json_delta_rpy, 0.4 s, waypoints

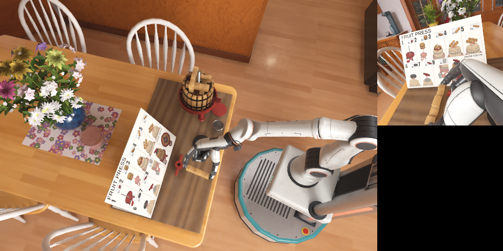R 532 295 906, -5 75 -66, 100 7 0, 72, tips 21 2 177, 21 128 178, 9 62 91, -14 59 81, -31 58 73. Base. Camera 429 574 2086, 19 -35 -92, -88 -47 0

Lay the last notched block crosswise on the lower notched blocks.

{"arm": {"position": {"x": 26.3, "y": -73.1, "z": 69.2}, "rotation": {"roll": -1.9, "pitch": 0.7, "yaw": -14.0}, "grip": 0.42, "thumb": {"thumb_x": 0.9, "thumb_y": 17.4, "thumb_z": 0.8}, "index": {"index_x": 1.5, "index_y": -16.2, "index_z": 0.6}, "middle": {"middle_x": 0.0, "middle_y": 1.0, "middle_z": -1.1}, "ring": {"ring_x": -0.2, "ring_y": 1.2, "ring_z": -1.0}, "little": {"little_x": 0.3, "little_y": 0.5, "little_z": -1.2}}, "base": {"forward": -0.1, "left": 0.0, "turn_left": 0.0}}
